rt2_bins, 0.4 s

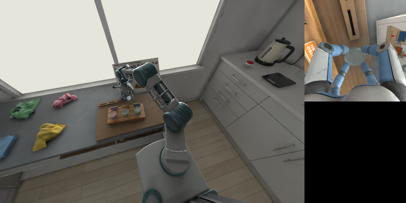R 650 153 54, 0 0 -100, 50 -87 0, 52, tips 0 -35 157, 35 0 157, 0 36 157, -37 0 157. Base. Camera 11 139 764, 58 -20 -79, -32 -95 0

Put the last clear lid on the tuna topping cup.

0 86 168 163 129 128 131 196 128 128 128 128 128 128 128 128 128 128 128 128 128 128 128
